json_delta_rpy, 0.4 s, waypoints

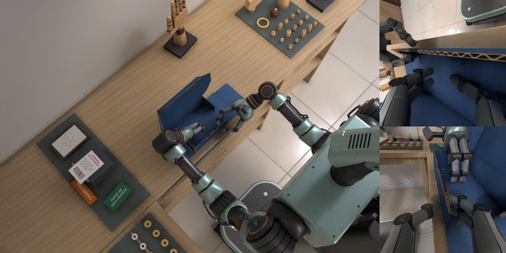R 456 -38 38, 21 83 -51, 98 -18 11, 11, tips 0 -13 142, 12 15 145, -12 15 144. L 514 52 28, -4 -65 -76, 9 75 -65, 29, tips 0 21 143, 12 -25 146, -12 -25 147. Base. Camera 158 432 1402, 27 -26 -93, -71 -71 -1

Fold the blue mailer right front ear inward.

{"right": {"position": {"x": 2.8, "y": -2.8, "z": -1.0}, "rotation": {"roll": -0.1, "pitch": 0.2, "yaw": 0.1}, "grip": 0.05, "thumb": {"thumb_x": 0.0, "thumb_y": 2.5, "thumb_z": 0.7}, "index": {"index_x": 0.0, "index_y": -4.8, "index_z": -0.8}, "middle": {"middle_x": 0.0, "middle_y": -2.6, "middle_z": 0.8}}, "left": {"position": {"x": -0.2, "y": 0.3, "z": -18.3}, "rotation": {"roll": -0.4, "pitch": 0.8, "yaw": 0.0}, "grip": 0.56, "thumb": {"thumb_x": 0.0, "thumb_y": 41.7, "thumb_z": 3.0}, "index": {"index_x": 0.0, "index_y": -0.6, "index_z": -0.4}, "middle": {"middle_x": 0.0, "middle_y": -0.7, "middle_z": -0.4}}, "base": {"forward": 0.0, "left": 0.1, "turn_left": 0.0}}
